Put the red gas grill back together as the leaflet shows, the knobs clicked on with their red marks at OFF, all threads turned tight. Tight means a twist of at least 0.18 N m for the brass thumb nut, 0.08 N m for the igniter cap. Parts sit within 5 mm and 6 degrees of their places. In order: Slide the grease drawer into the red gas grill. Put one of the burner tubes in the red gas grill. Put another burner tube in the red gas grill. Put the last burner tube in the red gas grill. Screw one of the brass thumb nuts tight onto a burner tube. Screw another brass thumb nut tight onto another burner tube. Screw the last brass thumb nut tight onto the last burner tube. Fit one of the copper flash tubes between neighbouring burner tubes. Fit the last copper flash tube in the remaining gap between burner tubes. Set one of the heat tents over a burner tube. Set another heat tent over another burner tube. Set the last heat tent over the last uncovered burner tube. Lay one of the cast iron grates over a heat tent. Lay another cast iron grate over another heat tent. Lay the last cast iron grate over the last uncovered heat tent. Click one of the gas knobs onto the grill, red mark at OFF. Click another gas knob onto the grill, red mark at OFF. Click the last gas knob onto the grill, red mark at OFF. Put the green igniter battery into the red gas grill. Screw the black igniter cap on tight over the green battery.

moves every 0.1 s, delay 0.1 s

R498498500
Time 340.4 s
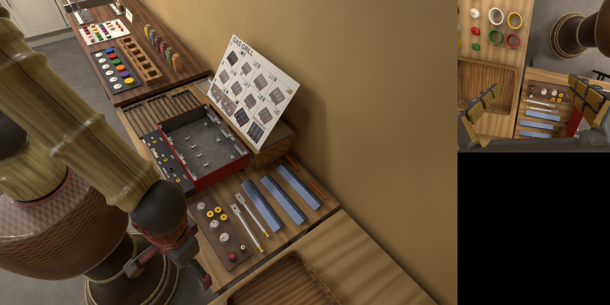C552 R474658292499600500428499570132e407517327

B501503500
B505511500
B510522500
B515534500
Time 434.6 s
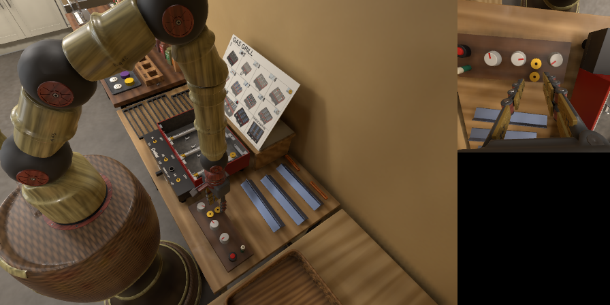C552 R489719360500600500436500577040e477545356

hold
hold
hold
hold
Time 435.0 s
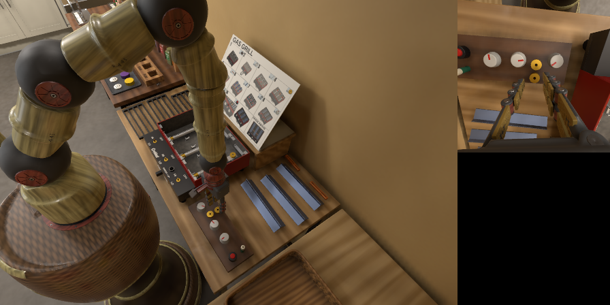C552 R489719360500600500436500577040e477546356

R499499501
hold
hold
hold
R498504501
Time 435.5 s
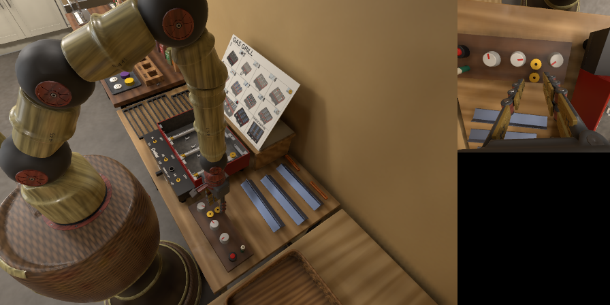C552 R489720360500600500436500577040e477546357

R497509501500501500500
R497513501
R499513500
R499512500
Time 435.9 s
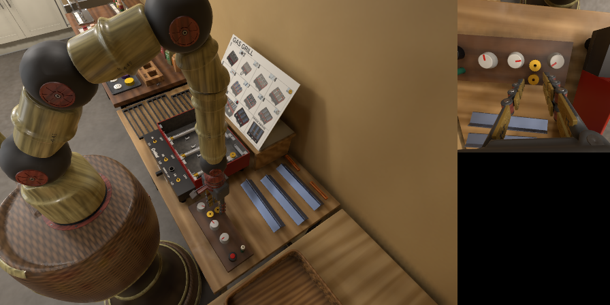C552 R489724360500600500437500577040e479549358

R498509500
R498505500
R498502500501500500476
Re485505496
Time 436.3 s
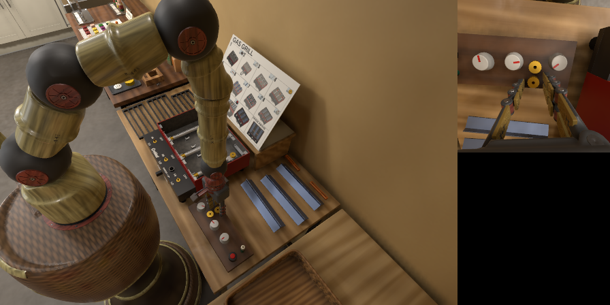C552 R489727360500600500437500577040e481554358

R499499500
Re484504496
R499499500500500500500
hold
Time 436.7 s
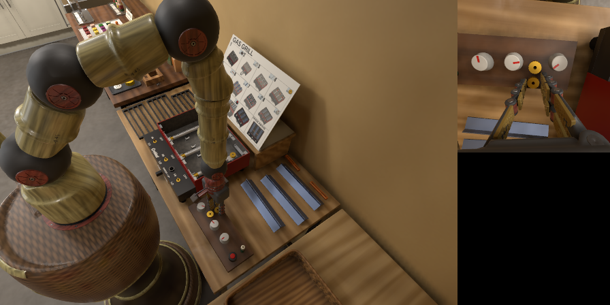C552 R489728360500600500437500577026e482554358

hold
hold
hold
R498498499500500500490
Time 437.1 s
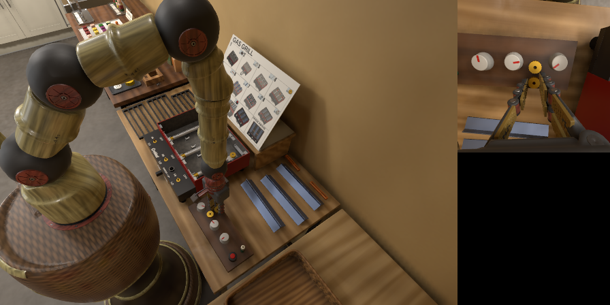C552 R489728360500600500437500577023e482554358

hold
Re484504496
hold
hold
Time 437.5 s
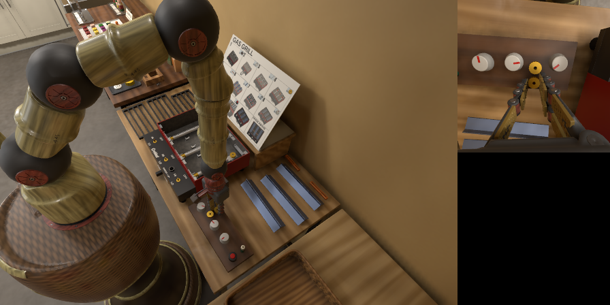C552 R489728360500600500437500577023e482554358

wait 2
R499489501500499500500
R499478502500498500500
R499467506500496500500
R498462509500495500500
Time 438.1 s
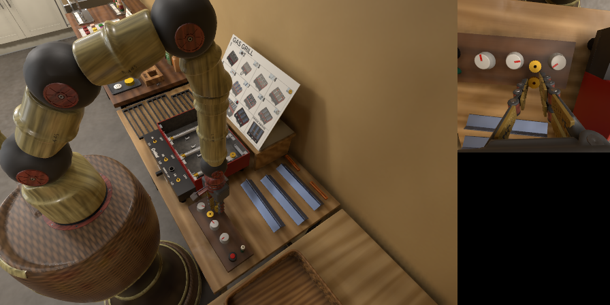C552 R489724360500600500436500577023e480551358

R498458517500494500500
R496454531500492500500
R496453546500490500500
R494458558500488500500
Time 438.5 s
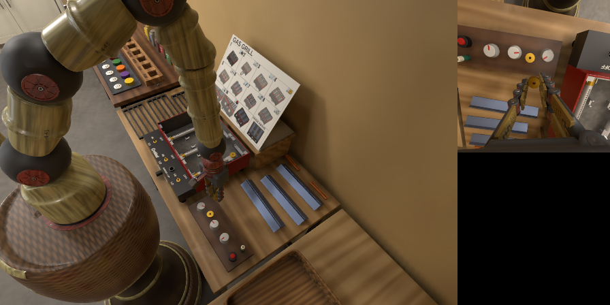C552 R488708367500600500430500571023e468537360

R495466565501487501500
R496473569501487501500
R497478570501487501500
R499484571501486500500
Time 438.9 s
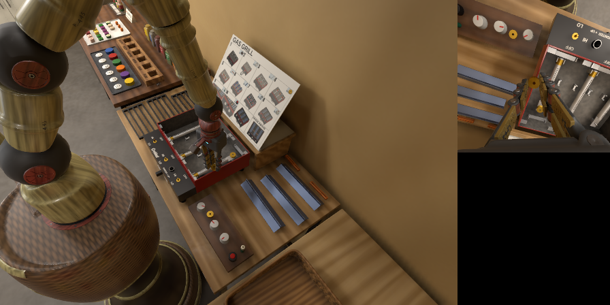C552 R486694391500600499419501558023e453528371

R501489572501486500500
R504496572501487501500
R505504570501488501500
R504517562502489500500
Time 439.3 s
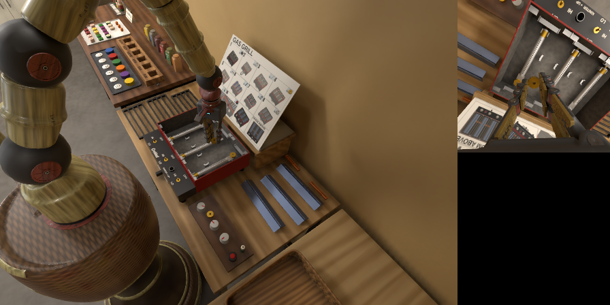C552 R486690420500600499409501542023e448530384

R504528552502490500500
R502538536502492500500
R502541523501493500500
R501537510501495499500
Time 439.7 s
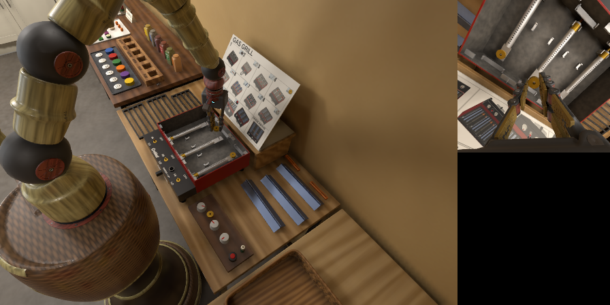C552 R488700442499600499404500529023e450542398

R501528503501497499500
R501514499
R500504498
R500498499501500500500
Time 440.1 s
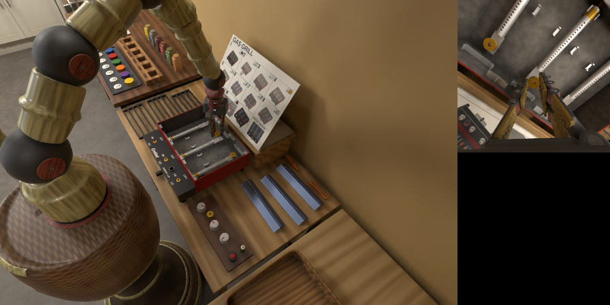C552 R488712445500600499403500524023e454551404

hold
hold
hold
hold
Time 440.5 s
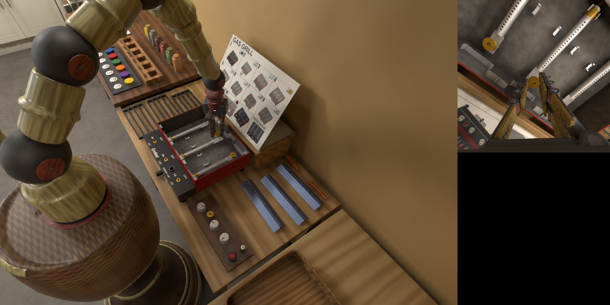C552 R488712445500600500403500524023e454551404

hold
R501498497
hold
hold
hold
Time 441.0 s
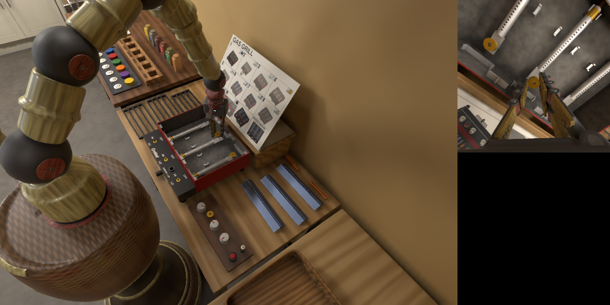C552 R488712444500600500403500524023e454551404

R501500498
R503502498
R503503498
R501503499
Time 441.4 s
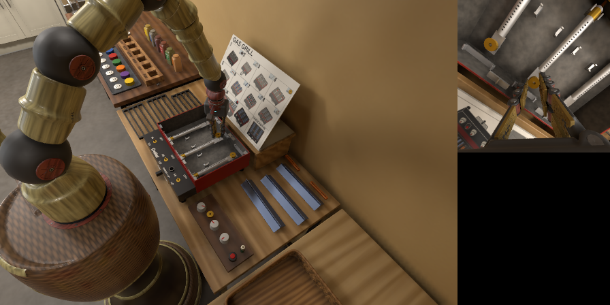C552 R489713444500600500403500524023e454552404

R499506499
R499508499
R500508499
R500505499500504500500
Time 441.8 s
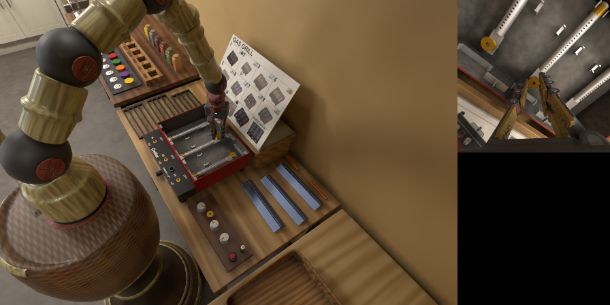C552 R489716444500600500403500524023e455554405

R499502498500523500500
R499502498501545500500
R499501498501558500500
R499501498501557500500
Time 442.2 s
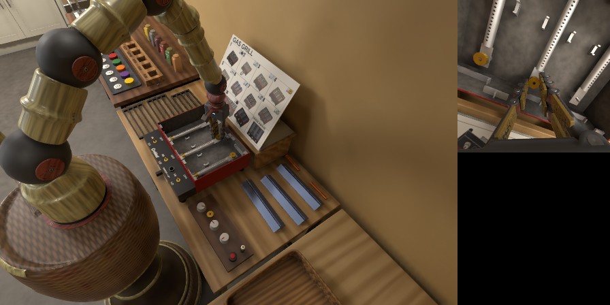C552 R489716444500600500420500560023e456555406

R499501498500538501500
R499501498500517501500
hold
R499501498501501500500
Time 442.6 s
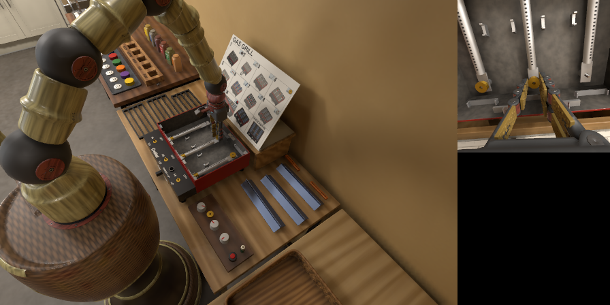C552 R489716444500600500453500588023e456555406

hold
hold
hold
R499501498500500500510
R499501498500500500505
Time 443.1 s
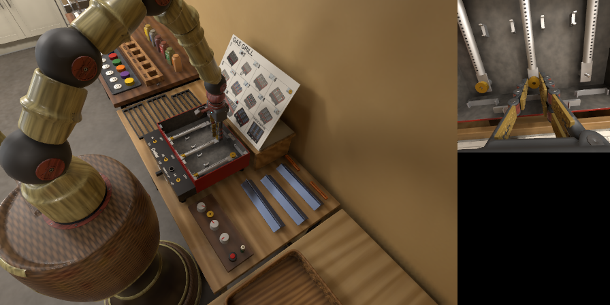C552 R489716444500600500453500588023e455555405

hold
hold
hold
hold
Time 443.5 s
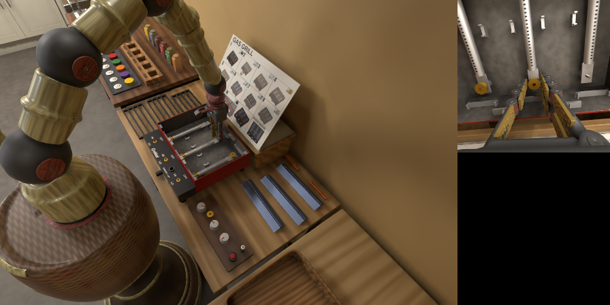C552 R489717444500600499453501588028e455555406

R498497498501494500500
R493496497501484500500
R488496492500477500500
R486497485500477500500
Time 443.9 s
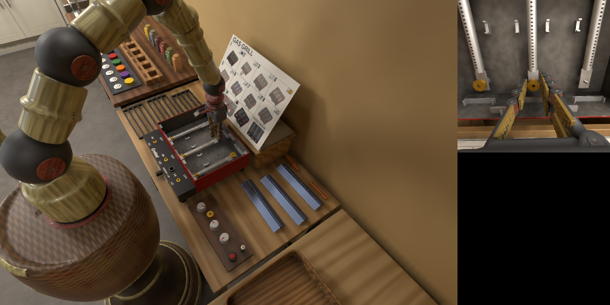C552 R487717444500600500442500581029e455554405

R489498482500483500500
R498498486
R507498495
R513499507
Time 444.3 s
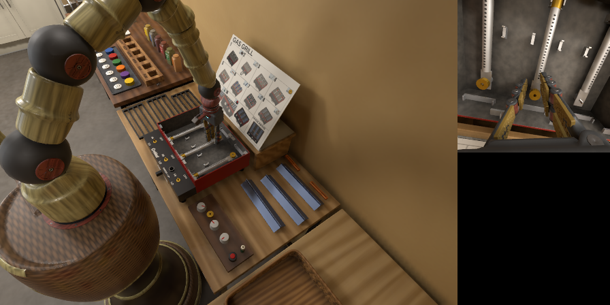C552 R484716438500600500427500568028e454552403

R516499515
R521499519
R515499514
R504498510
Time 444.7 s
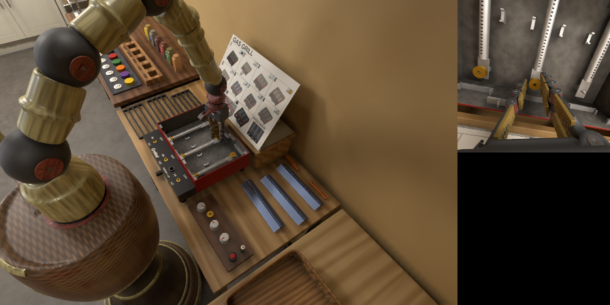C552 R490716444499600500427499568029e456555405

R494498502500500499500
R486498493
R483498484
R482498480
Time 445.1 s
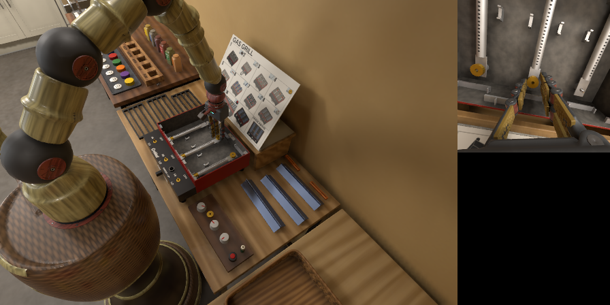C552 R488716444500600500427500568029e455555406

R487498481
R497498487
R507500496
R514500507
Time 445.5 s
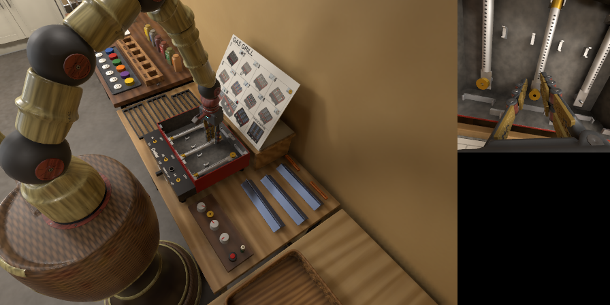C552 R484716439500600500427500568028e454552404

R516499514
R520499517
R515498514
R504498510
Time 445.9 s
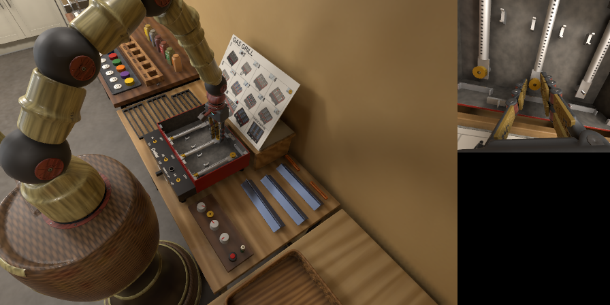C552 R490717444499600500427500568029e456555405

R494498503
R486498493
R484498484
R482498479
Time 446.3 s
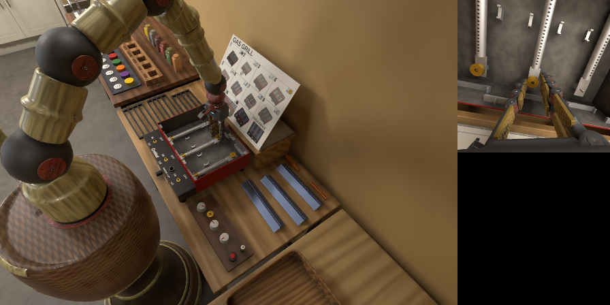C552 R488717444500600500427500568029e455555406

R487498481
R497498487
R507499496
R514499507
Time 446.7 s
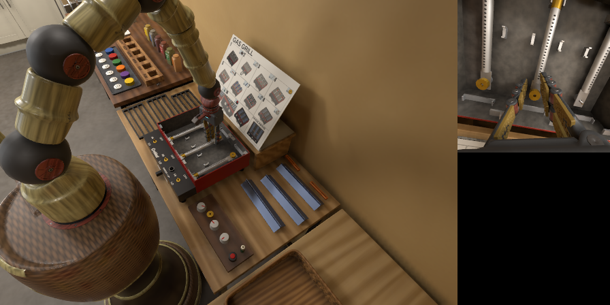C552 R484716438500600500427500568028e454552404

R516499514
R521499518
R515498514
R504498510
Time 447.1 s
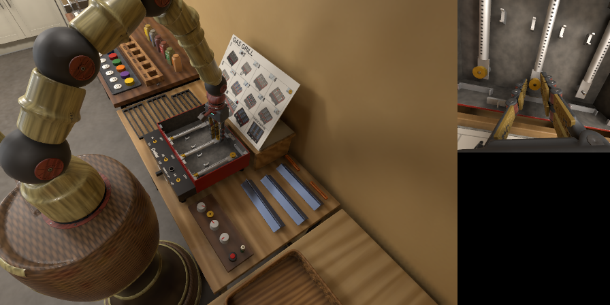C552 R490717444499600500427500568029e456555405

R494498503
R486498493
R484498485
R482498479
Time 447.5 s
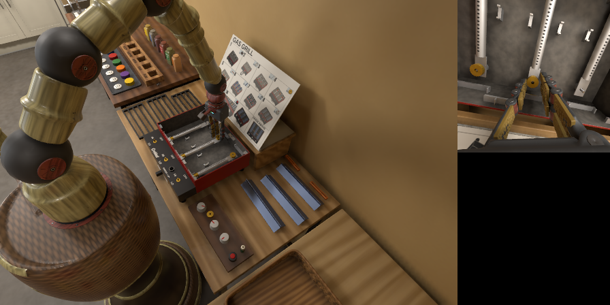C552 R488717444500600500427500568029e455555405

R486498481
R496498487
R507499497
R514500506
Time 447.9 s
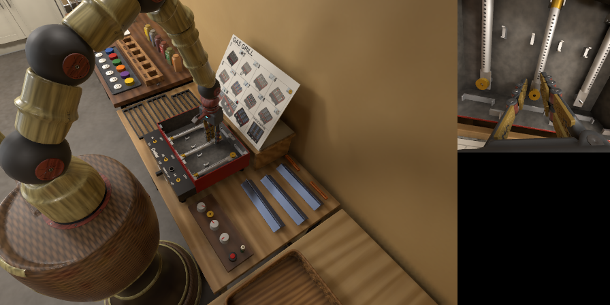C552 R484716439500600500427500568028e454552403

R517499514
R520498517
R517498512
R509498505
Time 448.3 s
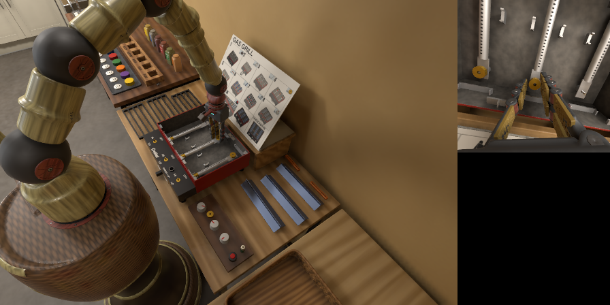C552 R490717444499600500427500568029e456555405

hold
hold
R499498501
R495498503
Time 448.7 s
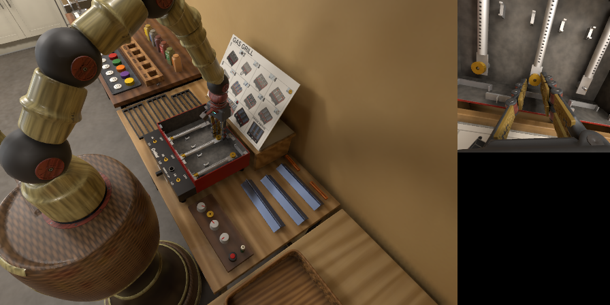C552 R491717445499600500427499568029e457556405

R490498498
R485498489
R483499481
R482499478
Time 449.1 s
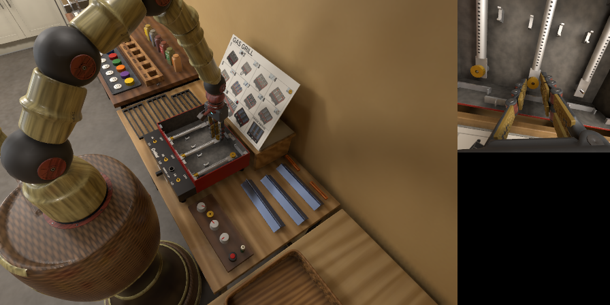C552 R488717444500600500427500568029e455555405

R491499483
R502498491
R511499502
R515499511
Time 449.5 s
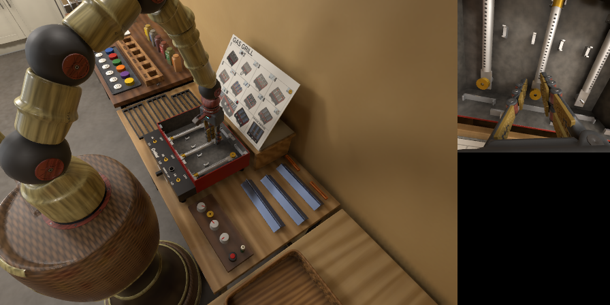C552 R485716439500600500427500568028e454553403

R519499517
R519499516
R510498512
R498498507
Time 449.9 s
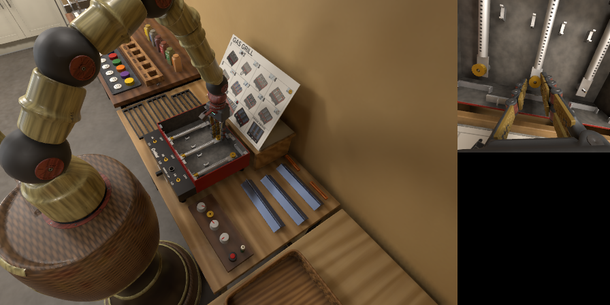C552 R490717445499600500427499568029e456556405

R489498497
R484498488
R482498481
R483498480
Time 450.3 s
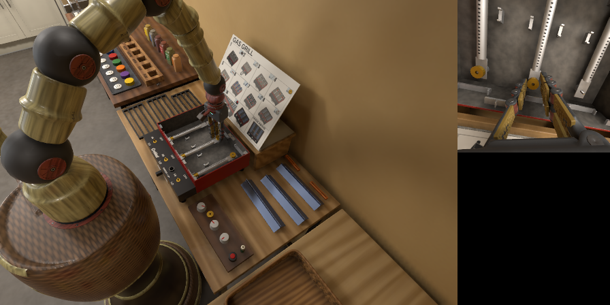C552 R487717443500600500427500568028e455555405

R492499483
R502499490
R511499502
R516499512
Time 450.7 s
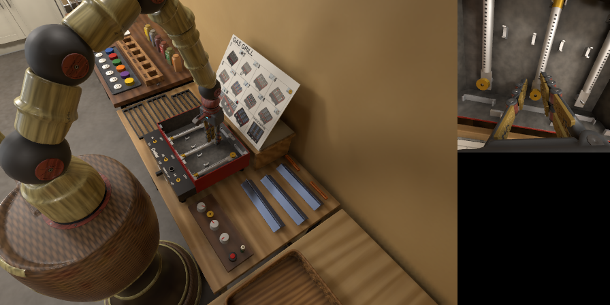C552 R485717438500600500427500568028e454553403

R518499517
R519498516
R510498511
R499498507
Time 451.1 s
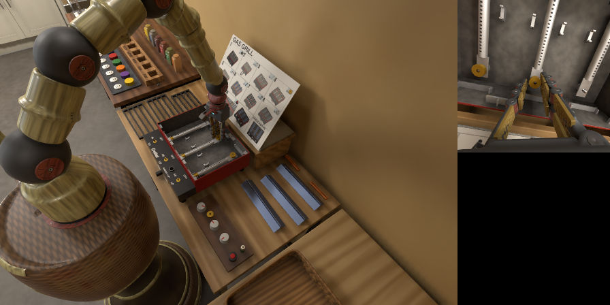C552 R490717445499600500427499568029e456556405

R490498498
R484498488
R482498481
R483498479
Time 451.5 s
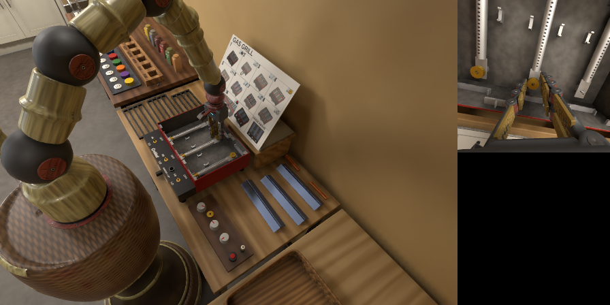C552 R487717443500600500427500568028e455555405

R492498484
R503498491
R511499502
R515499511
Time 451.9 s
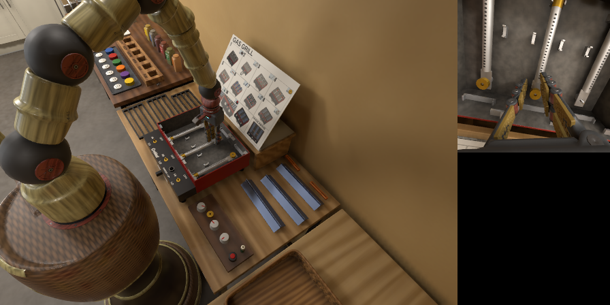C552 R485717439500600500427500568028e454553403

R519499517
R519498517
R510498512
R499498507
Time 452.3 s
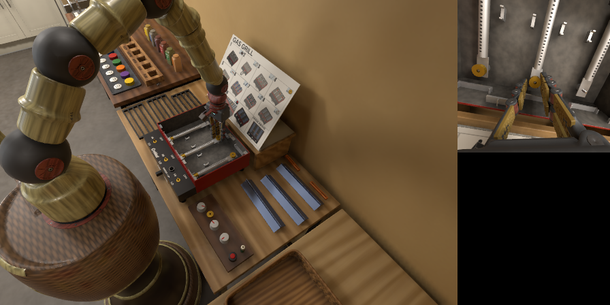C552 R490717445499600500427499568029e456556405

R489498498
R484498488
R483498481
R483498479
